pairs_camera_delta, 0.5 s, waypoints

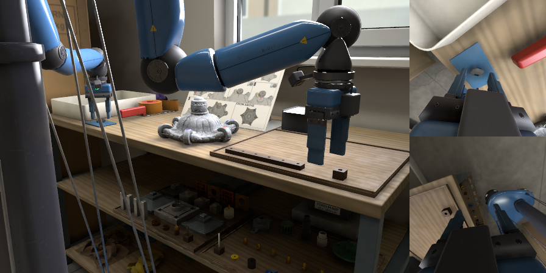R 231 30 648, 1 97 26, -74 18 -65, 71. L -411 -83 1358, 1 97 26, 100 -3 9, 50. Base. Camera 296, -1 -97 -25

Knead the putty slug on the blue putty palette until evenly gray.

L: position x=+0 y=+13 z=+4 rotation rx=+0.0 ry=-2.8 rz=-0.7 grip=-35 | base forward=+0 left=+0 turn_left=+0.0
